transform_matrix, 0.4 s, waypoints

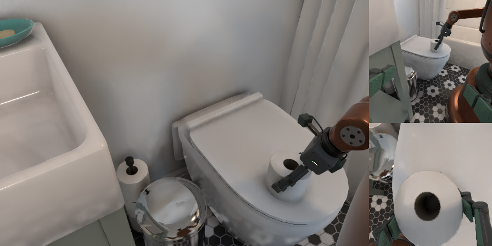R 202 -506 504, 36 -17 -91, -43 -91 0, 94. L 470 46 742, -33 -85 -42, -88 44 -19, 138. Camera 317 61 1194, 21 -70 -69, -97 -26 -4
right matrix: 0.828 -0.425 0.365 0.202 -0.389 -0.905 -0.173 -0.506 0.404 0.001 -0.915 0.504; gripper: 0.094
left matrix: -0.345 -0.879 -0.328 0.470 -0.302 0.435 -0.848 0.046 0.889 -0.194 -0.416 0.742; gripper: 0.138

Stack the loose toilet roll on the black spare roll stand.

right matrix: 0.827 -0.426 0.368 0.216 -0.390 -0.905 -0.170 -0.507 0.405 -0.003 -0.914 0.546; gripper: 0.090
left matrix: -0.345 -0.879 -0.328 0.470 -0.302 0.436 -0.848 0.046 0.888 -0.194 -0.416 0.742
